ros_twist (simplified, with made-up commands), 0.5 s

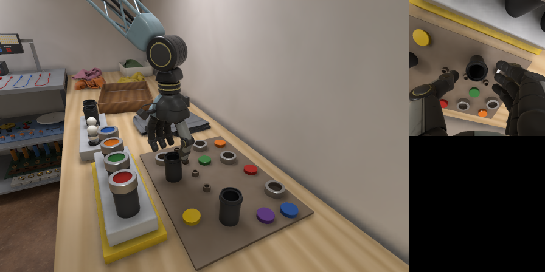R 466 -397 920, 0 0 -100, 64 77 0, 79, tips 0 -52 176, 30 50 178, 0 50 178, -30 49 178. Camera -123 -554 1279, 88 9 -46, 11 -99 2

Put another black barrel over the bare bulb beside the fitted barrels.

twist: {linear: {x: -0.003, y: 0.001, z: -0.047}, angular: {x: 0.00, y: 0.00, z: 0.00}}
gripper: {position: 0.063}
thumb: {thumb_x: 0.000, thumb_y: 0.020, thumb_z: 0.000}
index: {index_x: 0.000, index_y: -0.017, index_z: 0.000}
middle: {middle_x: 0.000, middle_y: -0.018, middle_z: 0.000}
ring: {ring_x: 0.000, ring_y: -0.019, ring_z: 0.000}
